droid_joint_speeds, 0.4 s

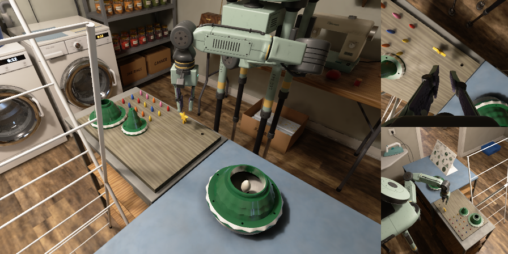R joints -68 107 70 128 -115 -95 85, 569 -1 137, 0 1 -100, -51 86 1, 24. Torso joints 605. Base. Camera 1077 446 591, -59 -49 -63, -64 77 1

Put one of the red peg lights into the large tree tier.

[0.52, 0.10, 0.11, 0.21, 0.01, 0.25, -0.35, 0.80, 0.000, 0.000, 0.000, 0.000]
